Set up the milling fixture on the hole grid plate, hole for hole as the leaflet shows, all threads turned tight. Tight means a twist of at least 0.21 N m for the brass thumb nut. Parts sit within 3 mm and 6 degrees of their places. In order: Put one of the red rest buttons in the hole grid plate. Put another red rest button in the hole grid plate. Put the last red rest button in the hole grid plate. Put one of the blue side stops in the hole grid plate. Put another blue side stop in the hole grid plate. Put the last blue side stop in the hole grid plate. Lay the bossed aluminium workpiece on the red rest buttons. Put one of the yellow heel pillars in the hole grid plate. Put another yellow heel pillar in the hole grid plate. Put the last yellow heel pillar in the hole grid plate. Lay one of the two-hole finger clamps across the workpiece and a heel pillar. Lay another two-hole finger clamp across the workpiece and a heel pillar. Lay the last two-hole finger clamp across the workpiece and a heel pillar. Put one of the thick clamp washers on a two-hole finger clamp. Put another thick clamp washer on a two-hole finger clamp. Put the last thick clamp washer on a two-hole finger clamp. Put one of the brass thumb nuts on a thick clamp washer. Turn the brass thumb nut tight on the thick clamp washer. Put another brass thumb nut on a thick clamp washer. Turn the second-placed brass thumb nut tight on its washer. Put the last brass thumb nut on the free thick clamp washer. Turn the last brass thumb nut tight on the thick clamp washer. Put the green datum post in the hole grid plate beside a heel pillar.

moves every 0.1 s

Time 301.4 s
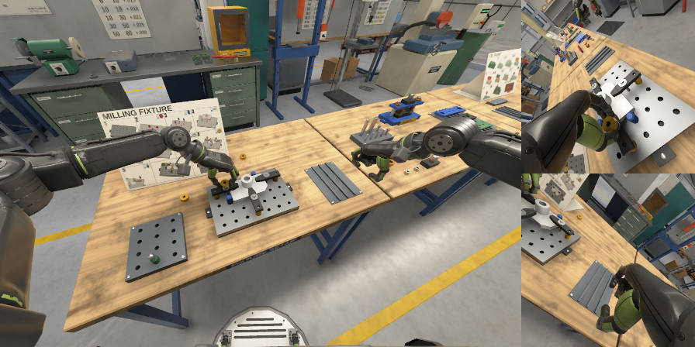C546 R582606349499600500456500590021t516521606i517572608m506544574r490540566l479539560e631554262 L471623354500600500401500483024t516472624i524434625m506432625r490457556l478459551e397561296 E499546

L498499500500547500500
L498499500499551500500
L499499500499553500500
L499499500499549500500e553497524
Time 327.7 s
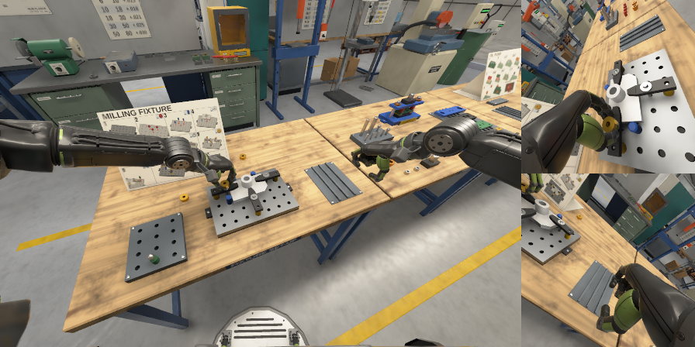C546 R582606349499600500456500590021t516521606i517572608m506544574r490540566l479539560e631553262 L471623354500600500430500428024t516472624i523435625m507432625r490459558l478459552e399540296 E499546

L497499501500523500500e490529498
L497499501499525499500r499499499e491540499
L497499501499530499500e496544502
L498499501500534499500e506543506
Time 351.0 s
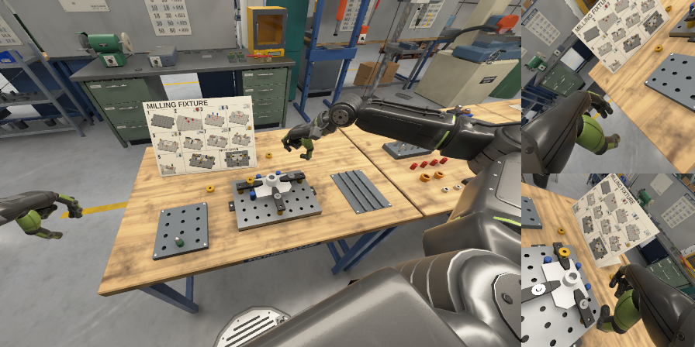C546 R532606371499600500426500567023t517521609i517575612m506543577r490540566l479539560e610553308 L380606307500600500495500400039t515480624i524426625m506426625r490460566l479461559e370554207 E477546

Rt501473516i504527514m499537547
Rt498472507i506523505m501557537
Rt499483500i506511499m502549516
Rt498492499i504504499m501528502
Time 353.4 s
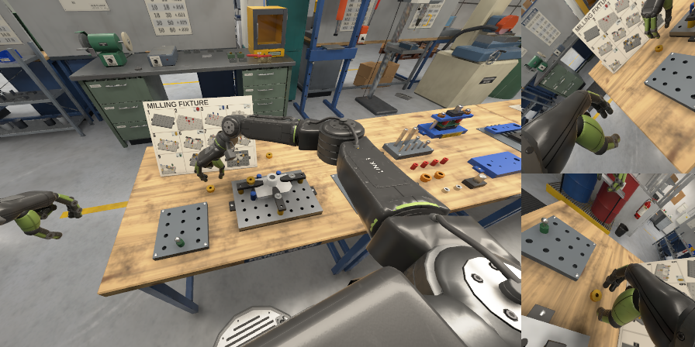C546 R456627363501600500401501486037t515521624i524572625m506574625r490540565l478539559e548565335 L380606307500600500495500400039t515480624i524426625m506426625r490460566l479461559e371554207 E477546

R481522498500490501500i500501500
R493519498501494501500r500500501
R500513499
R501508499
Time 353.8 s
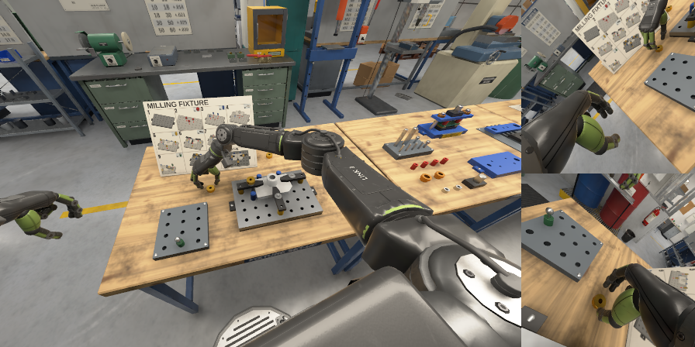C546 R452635362500600500402500478039t515520624i524574625m506574625r490540566l479539559e539572333 L381606307500600500495500400039t515480624i524426625m506426625r490460566l479461559e371554207 E477546

R501504500500500500500
hold
hold
hold
hold
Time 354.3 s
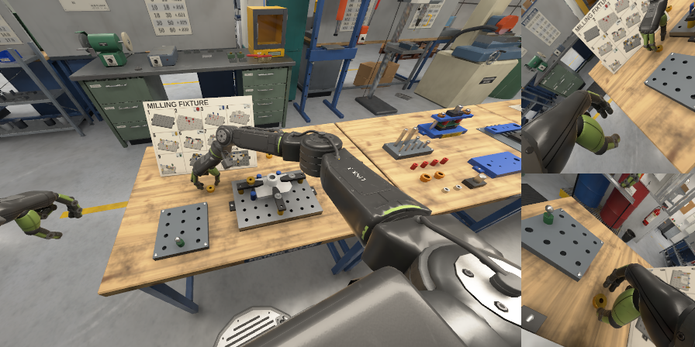C546 R452636363500600500402500478039t515520624i524574625m506574625r490540566l479539559e538573333 L381606307500600500495500400039t515480624i524426625m506426625r490460566l479461559e371554207 E477546

hold
hold
R503498500
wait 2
R502499499
hold
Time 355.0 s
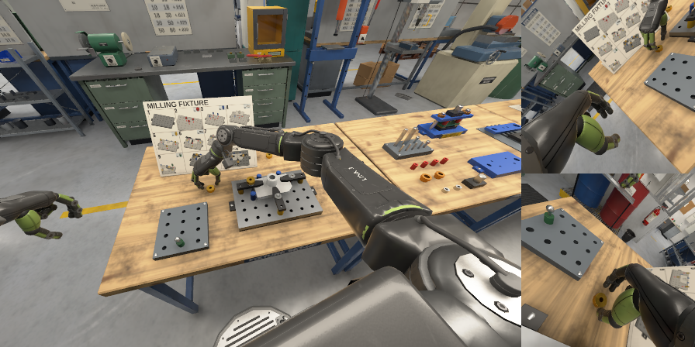C546 R452636363500600500402500478039t515520624i524574625m506574625r490540566l479539559e538573333 L381606307500600500495500400039t515480624i524426625m506426625r490460566l479461559e371554207 E477546

hold
hold
R501505500
R501511500
R501512499
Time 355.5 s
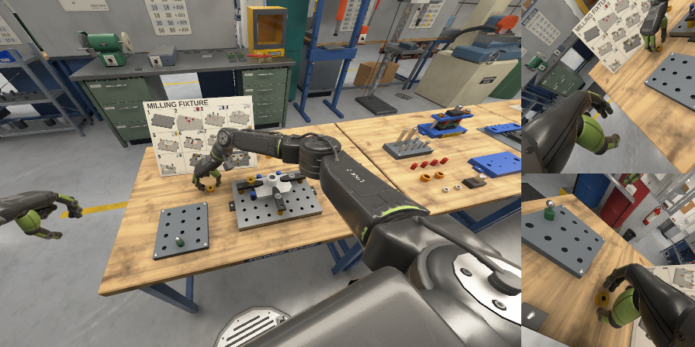C546 R452640363500600500402500478039t515520624i524574625m506574625r490540566l479539559e538575333 L381606307500600500495500400039t515480624i524426625m506426625r490460566l479461559e371554207 E477546

R501509500
R501506499
R501504499
hold
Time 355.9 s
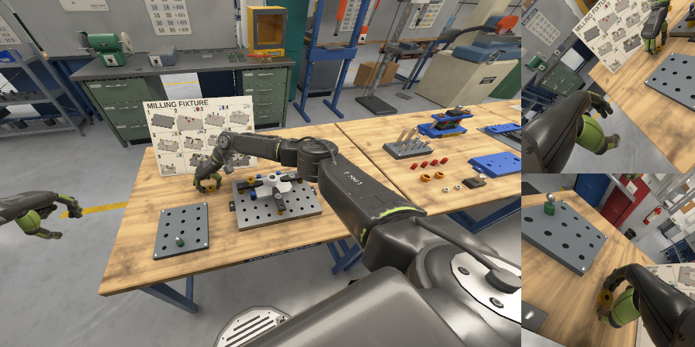C546 R452643363500600500402500478039t515520624i524574625m506574625r490540566l479539559e537577332 L381606307500600500495500400039t515480624i524426625m506426625r490460566l479461559e371554207 E477546

hold
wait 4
Rt500505500i500495500m500495500
hold
Ri500495500
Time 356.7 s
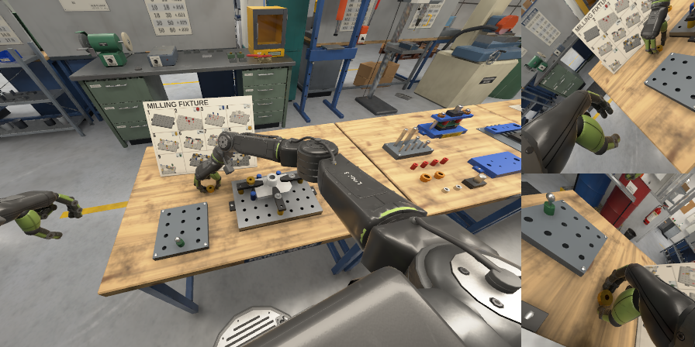C546 R452643363500600500402500478031t515524624i524570625m506570625r490540566l479539559e537577332 L381606307500600500495500400039t515480624i524426625m506426625r490460566l479461559e371554207 E477546

Rt500504500i500495500m501495500
Ri500495500m501495500
Rt500504500i500495500m500495500
Rt500503499i500499499m500499499
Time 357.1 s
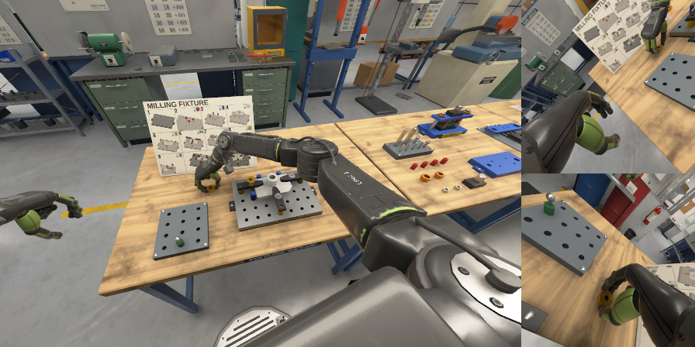C546 R452642363500600500402500478026t515525625i524566626m506566626r490540566l479539559e537577332 L381606307500600500495500400039t515480624i524426625m506426625r490460566l479461559e371554207 E477546

Rt501509498i499498499m499497498r500500498l500500499
Rt501514496i499495498m500495497r500500497l500500497
Rm500494498l501500497
R501496499t501513497i499493499m500493498r500500497
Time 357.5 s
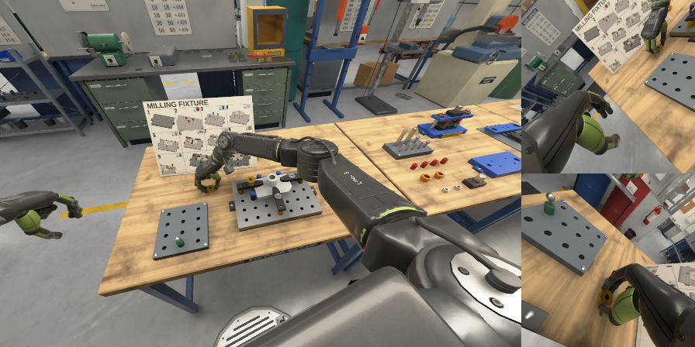C546 R452643363500600500402500478025t516527624i524566625m506567625r491540563l479539557e537577332 L381606307500600500495500400039t515480624i524426625m506426625r490460566l479461559e371554207 E477546

R501491499500499501500r500500497l501501498e500493501
R504482499500497501500i499493498l500500498
R509473499500494500500r500500497l500500498
R517467500500489500500t500513497l500500498
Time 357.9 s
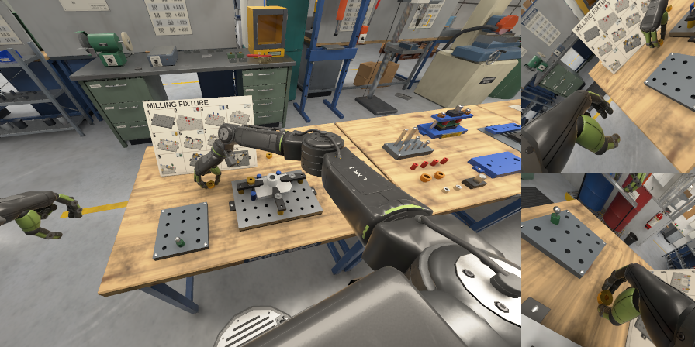C546 R454634363500600500404500471024t516526624i524566625m506566625r491540560l479539554e539573333 L381606307500600500495500400039t515480624i524426625m506426625r490460566l479461559e371554207 E477546

R529466501500485500500r499500497l500501498
R538469501500483500500
R545475501500483500500
R548479502499483500500i499494499r500501498l500501499e525490501
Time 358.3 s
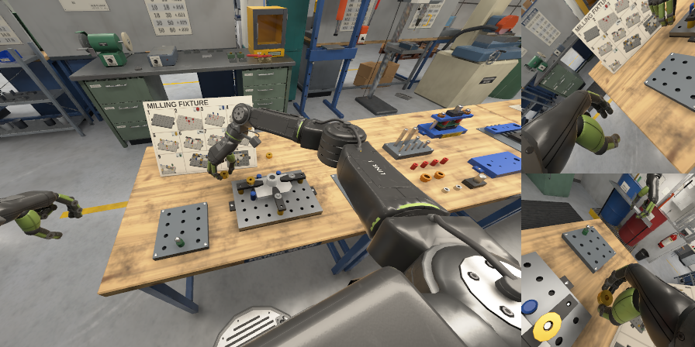C546 R471622364499600501414500448024t515526624i524566625m506566625r490540558l479540552e549568335 L381606307500600500495500400039t515480624i524426625m506426625r490460566l479461559e371554207 E477546

R551483502499483500500e524490501
R552485502500482499500e522493500
R553486501500480499500r500502499l500501499e519494500
R553486501499479500500e517494499
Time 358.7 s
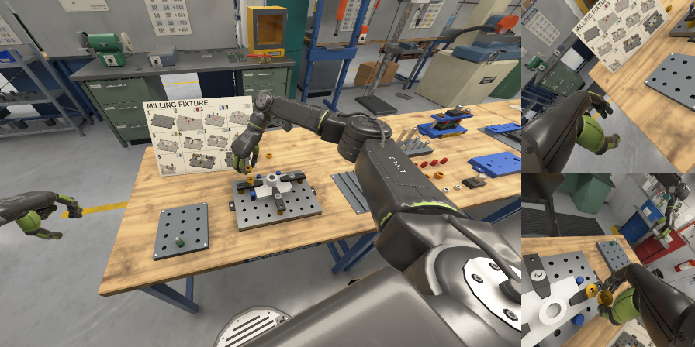C546 R493616365499600501433500426024t515527624i524566625m506566625r490542556l478542551e560564335 L380606307500600500495500400039t515480624i524426625m506426625r490460566l479461559e371554207 E477546

R554487502499480500500e516493499
R554488503500481499500e517494497
R553490502500483499500e518493497
R551495501499484499500
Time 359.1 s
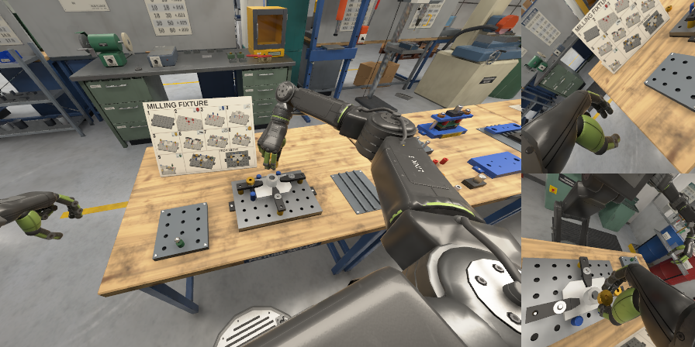C546 R516611367499600501455500411024t515527624i524566625m506566625r490542556l478542551e570561333 L380606307500600500495500400039t515480624i524426625m506426625r490460566l479461559e370554207 E477546

R550500501499483499500
R541507502500484499500
R528517501500486499500
R516520500500490499500
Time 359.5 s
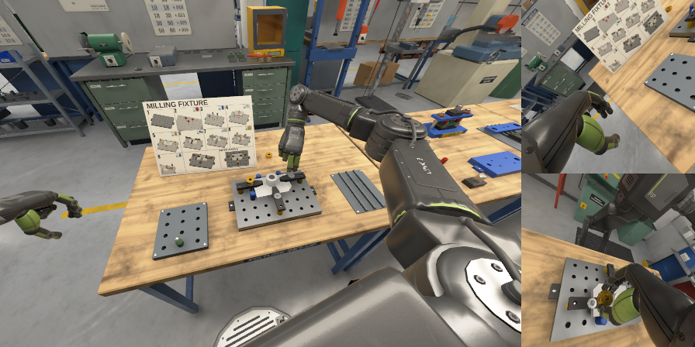C546 R531616368499600500476500403024t515527624i524566625m506566625r490542556l478542551e575562332 L380606307500600500495500400039t515480624i524426625m506426625r490460566l479461559e370554207 E477546

R506517499500495499500
R501513499
R501508499
R501504499
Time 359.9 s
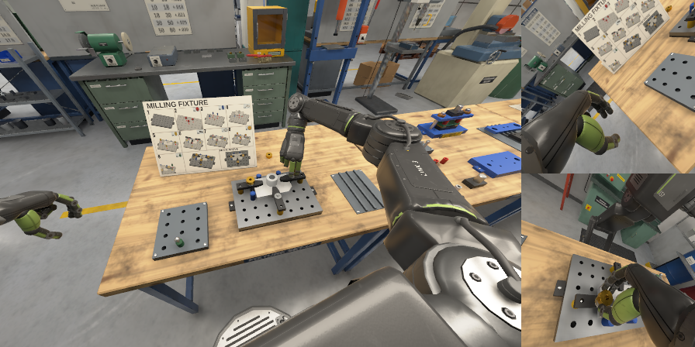C546 R532621367500600500479500402024t515527624i524566625m506566625r490542556l478542551e574564332 L380606307500600500495500400039t515480624i524426625m506426625r490460566l479461559e370554207 E477546

hold
hold
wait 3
R500499498
R499499498
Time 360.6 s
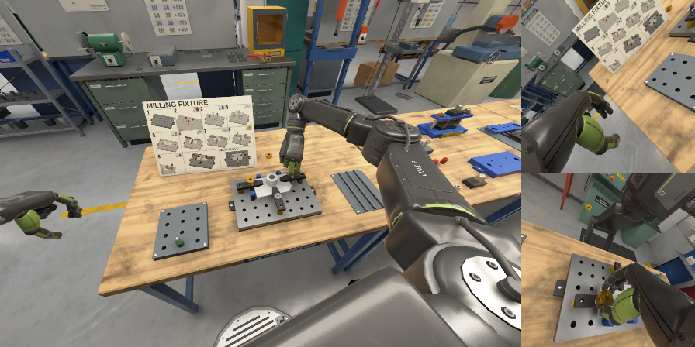C546 R532622367500600500479500402024t515527624i524566625m506566625r490542556l478542551e574565332 L380606307500600500495500400039t515480624i524426625m506426625r490460566l479461559e370554207 E477546

R500499499
hold
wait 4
R500499499
R499501500
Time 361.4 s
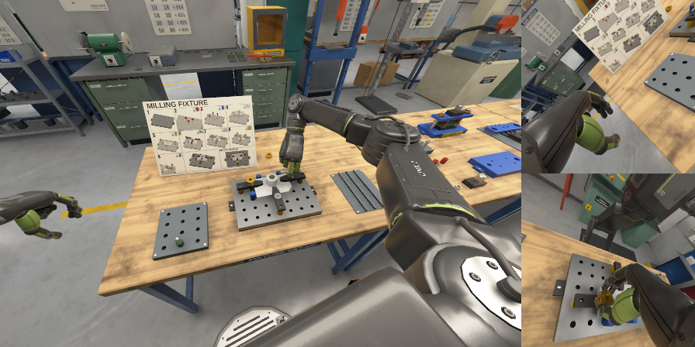C546 R531622368500600500479500402024t515527624i524566625m506566625r490542556l478542551e574565332 L380606307500600500495500400039t515480624i524426625m506426625r490460566l479461559e370554207 E477546

R499502500
R500502499
R501502499
R501502499
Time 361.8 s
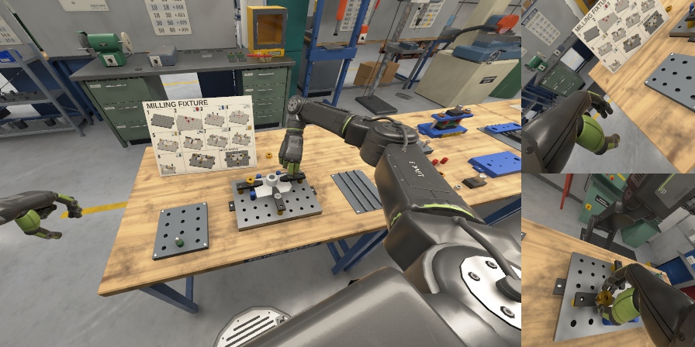C546 R531623368500600500479500402024t515526624i524566625m506566625r490542556l478542551e573565332 L380606307500600500495500400039t515480624i524426625m506426625r490460566l479461559e370554207 E477546

hold
R501499499
R500499499
hold
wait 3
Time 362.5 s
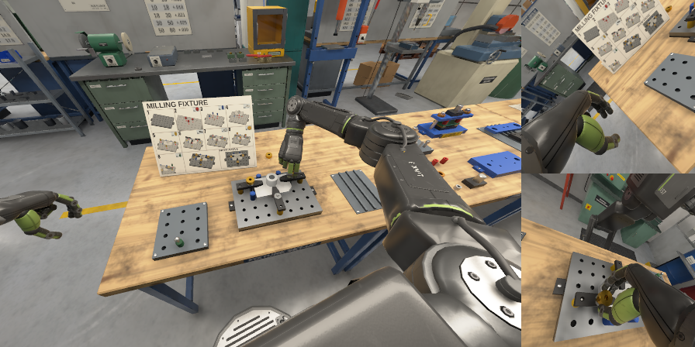C546 R531623368500600500479500402024t515526624i524565625m506566625r490542556l478542551e573566332 L380606307500600500495500400039t515480624i524426625m506426625r490460566l479461559e370554207 E477546

R500499499500507500500
R500499499500517500500
R501499499500526501500
R501499499500534501500
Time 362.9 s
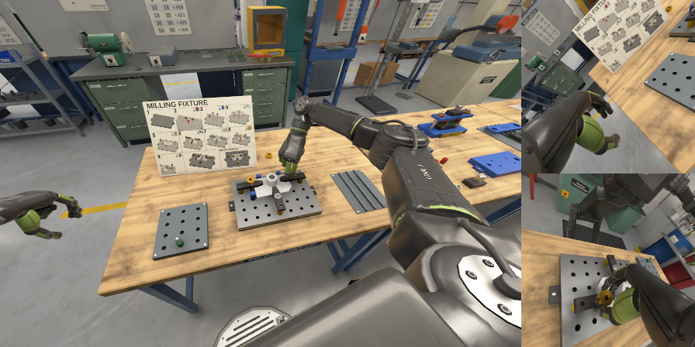C546 R531623368500600500451500413024t515526624i524566625m506566625r490542556l478542551e578566330 L380606307500600500495500400039t515480624i524426625m506426625r490460566l479461559e370554207 E477546

R501499499500543500500e536500484
R502499499500550500500
R502499499500552501500t502514496m500495498r500501500
R502500499501553501500
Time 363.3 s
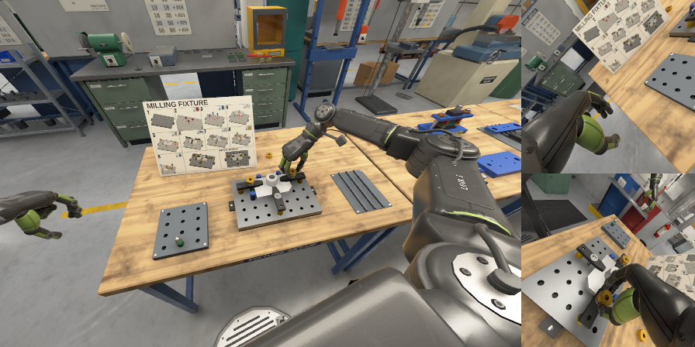C546 R531623368500600500405500470024t515527624i524566625m506566625r490543556l478542551e596566321 L380606307500600500495500400039t515480624i524426625m506426625r490460566l479461559e370554207 E477546

R502499499501550500500e536490472
R502499498500546500500
R502500499500542500500
R502500498500538500500t502512497i498492498m500493498
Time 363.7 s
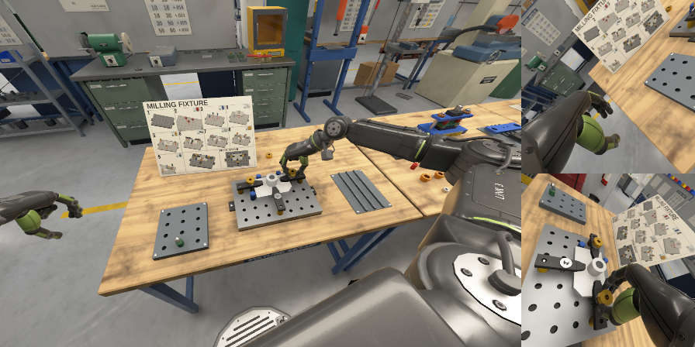C546 R531623368500600499407500537024t515527624i524566626m506567625r490543556l478542551e608563311 L380606307500600500495500400039t515480624i524426625m506426625r490460566l479461559e370554207 E477546

R502500498501535500500
R502500498501534500500
R502500498500534500500
R502500498500535499500
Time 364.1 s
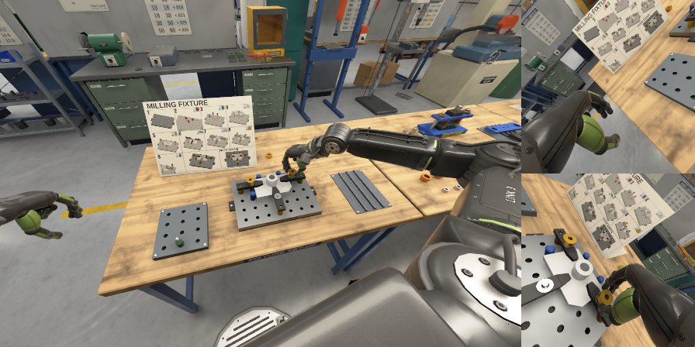C546 R531623367499600500438500578024t515528624i524567626m506567625r490543556l478542551e611562307 L380606307500600500495500400039t515480624i524426625m506426625r490460566l479461559e370554207 E477546

R502500498500537499500
R502500498500542499500
R502500498500547499500
R502500498500550499500e470508527
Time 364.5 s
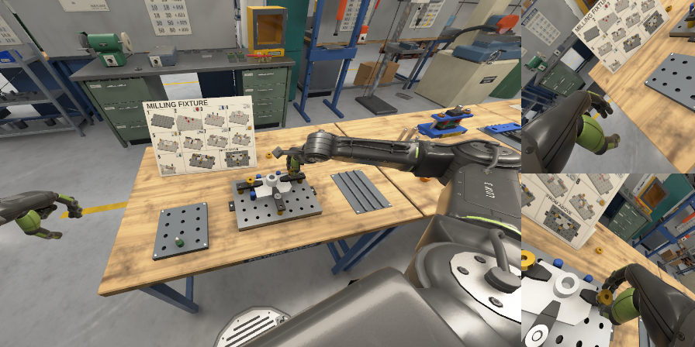C546 R531624367498600500498500600024t516528624i524567626m506567625r490543556l478542551e606565312 L380606307500600500495500400039t515480624i524426625m506426625r490460566l479461559e370554207 E477546

R502500498500553499500
R502500498499554499500
R502500498499554499500e455511527
R501500498499554499500e454503525
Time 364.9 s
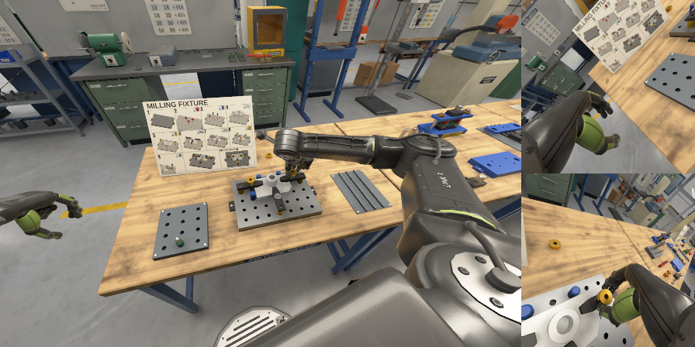C546 R531624367498600501571501570024t517528624i524567626m506567625r490543556l478542551e590569324 L380606307500600500495500400039t515480624i524426625m506426625r490460566l479461559e370554207 E477546

R501500497499552498500e456493522
R501499497498546498500e463487517
R501499498499536499500e473489511
R501499498499520499500
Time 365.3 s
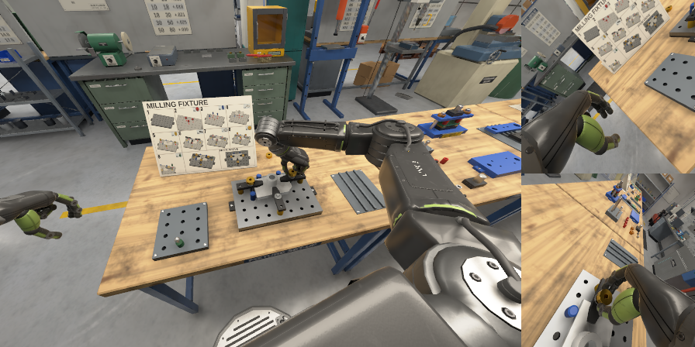C546 R531624367499600501599501516024t517527624i524567626m506566625r490543556l478542551e575565331 L380606307500600500495500400039t515480624i524426625m506426625r490460566l479461559e371554207 E477546

Rt498512497i499491497m500495499
hold
R501499497500500500500
hold
